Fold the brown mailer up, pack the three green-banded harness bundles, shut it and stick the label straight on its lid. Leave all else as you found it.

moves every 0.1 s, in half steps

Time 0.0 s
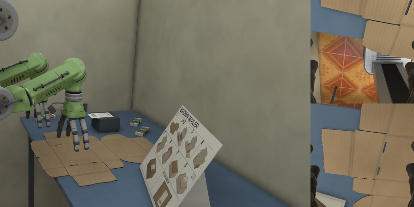C514 R436617557500600500437500578126t518426647i518574647m482574647r482426647e392570496 L380626631500600500563500422126t518574647i518426647m482426647r482574647e331579574

R499500498 L499498498t500499500i500501500m500501500r500499500
R509502496501502497500t500506500i500494500m500494500r500506500 L500496500t500494500i500506500m500506500r500494500
R522506490499502494500t500512500i500489500m500489500r500511500 L503494501502500499500t500488500i500512500m500512500r500488500
R548514479499506483500t500511500i500489500m500489500r500511500 L505488502503500496500t500489500i500512500m500512500r500488500
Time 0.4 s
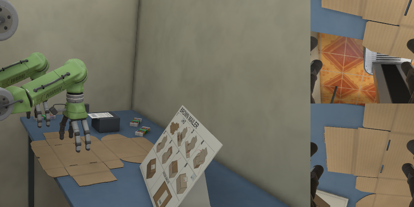C514 R439618556503600500438502578114t518435647i518565647m482565647r482435647e392570496 L380625631500600501563500422114t518565647i518435647m482435647r482565647e331579574

R578522468498510472500t500509499i500489499m500489499r500510499 L509482505505500496500t500491500i500511500m500511500r500489500
R606522454498512463500t500506500i500489500m500489500r500511500 L512474507506500495500t500494500i500511500m500511500r500489500
R628518444496512455500t500505500i500489500m500489500r500511500 L517470507508498494500t500495500i500511500m500511500r500489500
R638508437495514447500t500505500i500488500m500488500r500512500 L519468507508498494500t500495500i500511500m500511500r500489500
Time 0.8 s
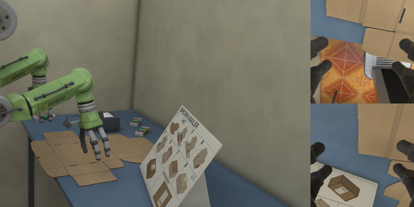C514 R463622547528596497447518583093t518443647i518552647m482552647r482448647e391575495 L383620633504600505564501423092t518556647i518448647m482448647r482552647e331578574

R639494434493514443500t500507500i500489500m500489500r500511500 L520468508508500494500t500493500i500511500m500511500r500489500
R637476430492510442500t500508500i500489500m500489500r500511500e494518496 L520468508508500494500t500492500i500511500m500511500r500489500
R634460432493508439500t500508500i500488500m500488500r500512500e494514496 L519468507508500494500t500491500i500512500m500512500r500488500
R627442435491504435500t500509500i500488500m500488500r500512500 L520468504506500493500t500491500i500512500m500512500r500488500
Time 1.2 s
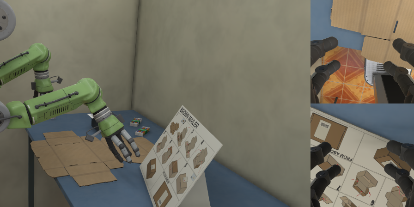C514 R492617533563577490465539585070t518453647i518538647m482538647r482461647e391579495 L388614635508599511564503423069t518547647i518462647m482462647r482538647e332577575

R621426438490502432500t500509500i500488500m500488500r500512500 L521470503506500493500t500491500i500512500m500512500r500488500
R610406448489498430500t500509500i500488500m500488500r500512500 L523470502506498495500t500492500i500512500m500512500r500488500
R600392459488492428500t500510500i500495500m500495500r500505500 L523470502506498495500t500490500i500506500m500506500r500494500
R585376475484486428500t500512500i500495500m500495500r500506500 L521470501505500496500t500488500i500505500m500505500r500495500
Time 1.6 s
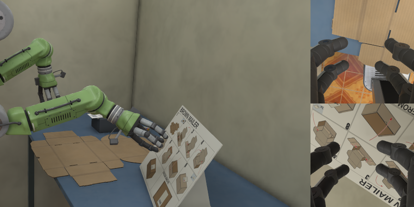C514 R516597524591539488486557581047t518465647i518527647m482527647r482472647e391584495 L393608636512598515564504424046t518535647i518473647m482473647r482527647e334576577

R569364492481480427500t500512500 L521470501506500493500t500488500
R546360518479472428500t500504499i500490498m500490498r500510498 L521468501506500493500t500495499i500510498m500510498r500490498
R522362543475464430500t500515495i500475491m500475491r500525491 L522468500506500493500t500485495i500524491m500524491r500476491
R496376571472456436500t500503499i500497499m500497499r500502499 L522468500505500496500t500495499i500505499m500505499r500495499
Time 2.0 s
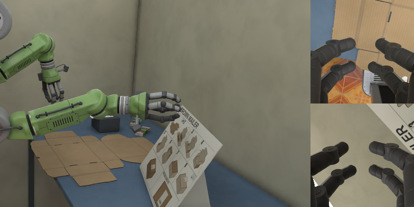C514 R524568530599491507502572569017t518479644i518512643m482512643r482488643e392587496 L398601637516597519565504424016t518521644i518488643m482488643r482512643e336574578

R476394593470450441500t500501501i500508502m500508502r500492502 L522468500506500495500t500500501i500492502m500492502r500508502
R456416612466444447500 L521470499506500493500
R437436623462442454500i500508502m500508502 L521470497504500494500
R422458625461442459500 L521470497504500494500
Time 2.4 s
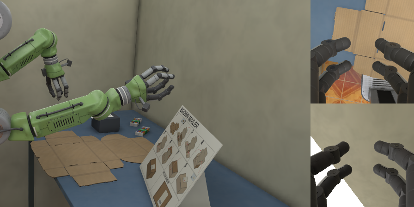C514 R516553550585467542505584555032t518476646i518524646m482524646r482476646e393588496 L402596637519596522565504424031t518524647i518477646m482477646r482523646e338572579

R412474626459442464500 L521468497504502494500
R404494623453442467500 L521468497506502493500
R399510619448442469500 L521470497504500494500e514500507
R397530609442444470500 L522470496503500492500
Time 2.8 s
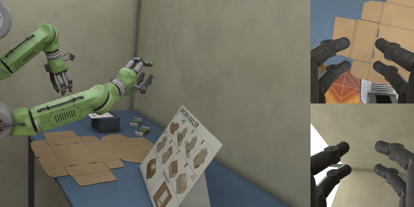C514 R494551579548472583512596525033t518476646i518524646m482524646r482476647e394584497 L407589636524594525565504424033t518524647i518476647m482476647r482524647e340571581

R394544599435444471500 L522470496503500492500
R397562582429448472500 L522470494504500494500
R402570564425452473500 L521468492504502494500
R417576539423458472500 L521468492504502494500
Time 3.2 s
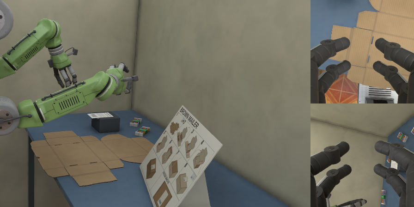C514 R473565595515511598529594485033t518476646i518524646m482524646r482476647e397580499 L412583635528592527564503423033t518524647i518476647m482476647r482524647e343569582

R433576517418464472500e532480520 L523470492504502494500
R453568494417472471500 L523470492504500494500
R472554473417478469500 L522470490501500493500
R492528455415486465500 L522470490501502493500
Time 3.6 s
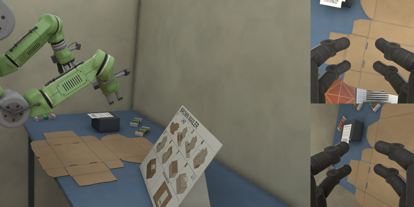C514 R464579593506556583551569450033t518476646i518524647m482524647r482476647e402576503 L417577634532590528564502423033t518524647i518476647m482476647r482524647e346567583

R507504439416494463500 L521470488502502495500
R514474431424500461500 L519474489502502495500
R518452430435506462500 L517474490502502495500
R516446441450508469500 L514480491
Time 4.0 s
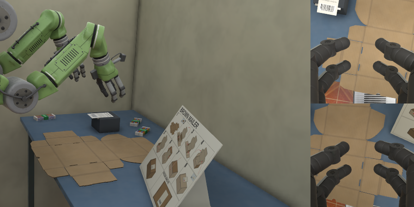C514 R469575578529587541564514424033t518476646i518524647m482524647r482476647e405567508 L422571632536589529563500422033t518524647i518476647m482476647r482524647e348565584

R512454459467506478500 L507488492501500497500
R505472478481504487500 L505494496
R500488491
hold
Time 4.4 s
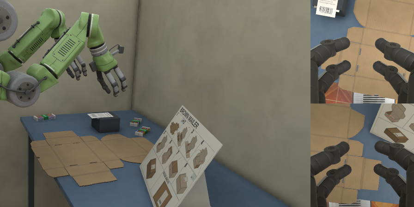C514 R470570573537588529563500422033t518476646i518524647m482524647r482476647e406562511 L423570632536588529563500422033t518524647i518476647m482476647r482524647e349564584

hold
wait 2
R496500497 L496498497
hold
L496498497
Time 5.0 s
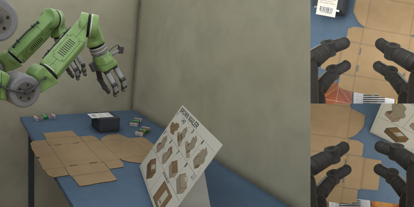C514 R470570573537588529563500422033t518476646i518524647m482524647r482476647e406562510 L423570632536588529563500422033t518524647i518476647m482476647r482524647e349564584

R497498499
L497498499
hold
B498504497
B492515490
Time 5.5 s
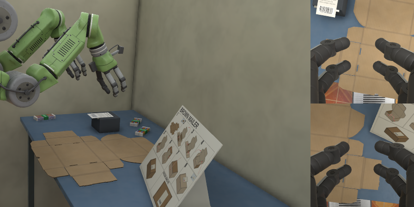C514 R470570573537588529562500422033t518476646i518524647m482524647r482476647e405562511 L423570631536588529563500422033t518524647i518476647m482476647r482524647e349564584

B484529480
B478542471
B475550466
B474552466
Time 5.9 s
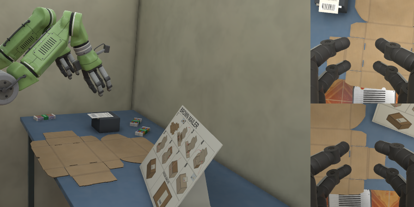C514 R458570570539588527557500418033t518476646i518524647m482524647r482476647e388562513 L415570632538588527557500418033t518524647i518476647m482476647r482524647e337564590

B475547469
B480537475
B488523483
hold
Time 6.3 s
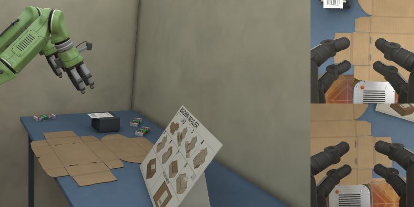C514 R442570571541588523550499413033t518476646i518524647m482524647r482476647e371562517 L405570635541588523551499414033t518524647i518476647m482476647r482524647e326564598

hold
hold
hold
hold
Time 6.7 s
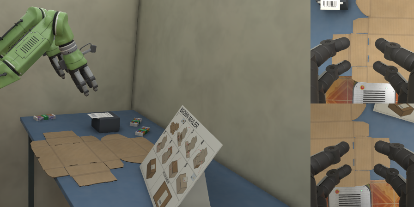C514 R446571569540588524550500413033t518476646i518524647m482524647r482476647e372562517 L408570634540588524551500414033t518524647i518476647m482476647r482524647e327564598

hold
hold
hold
hold
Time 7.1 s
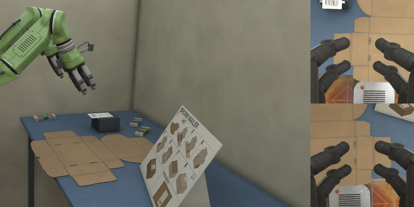C514 R444570570541588523550500414033t518476646i518524647m482524647r482476647e371562517 L406570635540588524551500414033t518524647i518476647m482476647r482524647e326564598

hold
hold
R496504500e500506500 L497504499e500506500
R496516500e500518500 L496516500e500518500
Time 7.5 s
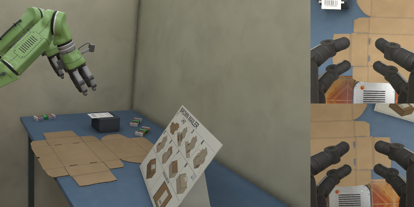C514 R444571570541588523550500413033t518476646i518524647m482524647r482476647e371563517 L407571634540588524551500414033t518524647i518476647m482476647r482524647e326565598

R497528499e501530502 L496528500e500530500
R499528498e503530501 L497528499e501530502
R499516498 L499516498
L499504498
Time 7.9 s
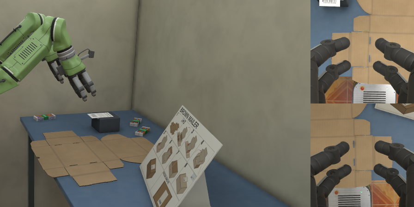C514 R445576570541588523550500413033t518476646i518524647m482524647r482476647e371568517 L407576634540588524551500414033t518524647i518476647m482476647r482524647e326570598

hold
hold
hold
R512522501502498508500t500501500i500499500m500499500r500501500e516506506 L507524510491502504500t500498500i500501500m500501500r500499500
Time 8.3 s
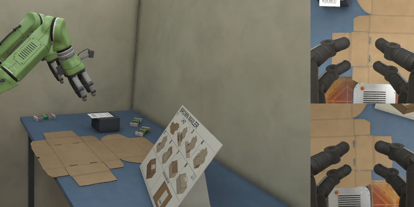C514 R444576570540588524550500414033t518476646i518524647m482524647r482476647e371568517 L406576634540588523551500414033t518524647i518476647m482476647r482524647e326570598

R529550504502496519500t500505500i500493500m500493500r500507500e532508511 L517550523482502509500t500495500i500505500m500505500r500495500
R548580508504496527500i500490500m500490500r500510500 L531578536476504509500t500495500
R558596510504496531500t500505500i500495500m500495500r500505500 L538596546472506511500t500495500i500505500m500505500r500495500
R562608508504496531500t500505500i500495500m500495500r500505500 L540610552470506512500t500495500i500505500m500505500r500495500
